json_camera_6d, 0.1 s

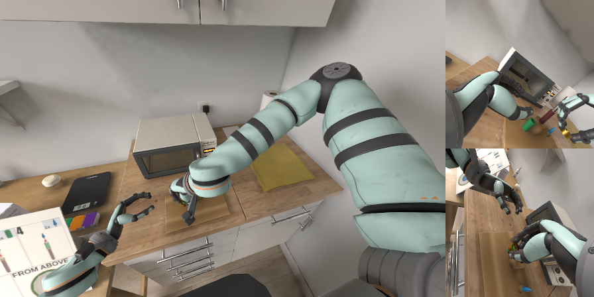R -115 157 443, -1 76 65, -84 -36 40, 13, tips 12 26 105, 19 53 104, 4 51 101. L -226 162 451, 84 -29 46, 54 56 -63, 33, tips 13 -16 104, 18 -62 106, 4 -62 105. Base. Camera 673, 2 -75 -66
{"right": {"position": [-0.115, 0.157, 0.443], "rotation": [-0.539, 0.546, -0.642, -0.842, -0.361, 0.400], "gripper": 0.013, "thumb": [0.012, 0.026, 0.105], "index": [0.019, 0.053, 0.104], "middle": [0.004, 0.051, 0.101]}, "left": {"position": [-0.226, 0.162, 0.451], "rotation": [0.077, -0.773, -0.629, 0.539, 0.564, -0.626], "gripper": 0.033, "thumb": [0.013, -0.016, 0.104], "index": [0.018, -0.062, 0.106], "middle": [0.004, -0.062, 0.105]}, "base": [0.000, 0.000, 0.000]}

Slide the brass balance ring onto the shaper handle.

{"right": {"position": [-0.113, 0.115, 0.421], "rotation": [-0.538, 0.546, -0.642, -0.843, -0.358, 0.402], "gripper": 0.000, "thumb": [0.012, 0.036, 0.103], "index": [0.019, 0.049, 0.102], "middle": [0.004, 0.047, 0.099]}, "left": {"position": [-0.226, 0.162, 0.451], "rotation": [0.078, -0.773, -0.629, 0.539, 0.564, -0.626], "gripper": 0.033, "thumb": [0.013, -0.016, 0.104], "index": [0.018, -0.062, 0.106], "middle": [0.004, -0.062, 0.105]}, "base": [0.000, 0.000, 0.000]}
